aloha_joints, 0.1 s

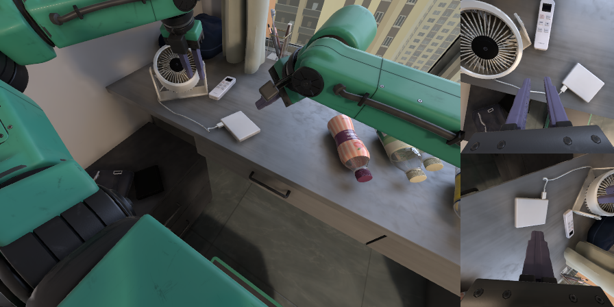R joints 104 8 -88 92 91 -60 111, 483 189 123, 24 53 -81, 32 75 58, 0. L joints -16 114 29 106 103 -82 -135, 480 393 142, 28 10 -95, 32 -95 -1, 24. Torso joints 591. Camera 116 43 416, 52 34 -79, 54 -84 0
[-0.271, 1.988, 0.506, 1.850, 1.795, -1.435, -2.354, 0.30, 1.813, 0.144, -1.538, 1.601, 1.593, -1.041, 1.930, 0.00, 0.591]

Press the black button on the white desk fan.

[-0.219, 1.976, 0.449, 1.839, 1.657, -1.425, -2.164, 0.30, 1.838, 0.143, -1.510, 1.580, 1.661, -1.124, 1.894, 0.00, 0.591]
